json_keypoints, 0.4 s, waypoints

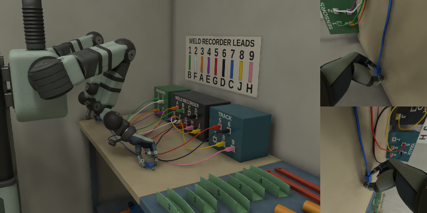R 376 -225 14, 0 -64 -76, 100 1 -2, 16, tips 13 19 104, 13 60 105, 6 37 62, -8 34 55. L 372 426 13, -1 64 -77, -100 0 1, 16, tips 13 -19 104, 13 -59 105, 6 -36 63, -8 -34 55. Base. Camera -25 -1122 466, 43 87 -24, 90 -44 0
{"right": {"points": [376.0, -147.4, 105.8, 357.5, -225.0, 14.3, 393.9, -224.5, 13.8], "thumb": [12.8, 19.2, 104.5], "index": [13.0, 59.5, 105.2], "middle": [5.6, 36.6, 62.0], "ring": [-8.3, 33.9, 55.4]}, "left": {"points": [373.7, 348.9, 104.7, 354.4, 426.0, 13.0, 390.4, 426.2, 12.6], "thumb": [12.9, -19.0, 104.2], "index": [12.5, -59.0, 105.5], "middle": [5.6, -36.3, 62.7], "ring": [-8.2, -33.7, 55.0]}, "base": [0.0, 0.0, 0.000]}

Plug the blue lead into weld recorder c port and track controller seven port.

{"right": {"points": [375.3, -147.9, 102.3, 361.4, -225.6, 10.9, 388.9, -225.2, 10.5], "thumb": [12.8, 25.4, 104.5], "index": [12.7, 53.1, 105.3], "middle": [4.8, 37.4, 61.3], "ring": [-8.4, 33.8, 54.9]}, "left": {"points": [373.5, 348.3, 102.0, 358.8, 425.3, 10.2, 386.0, 425.4, 9.9], "thumb": [12.3, -23.8, 104.2], "index": [13.1, -50.3, 104.7], "middle": [5.6, -36.3, 62.8], "ring": [-8.2, -33.7, 55.1]}}
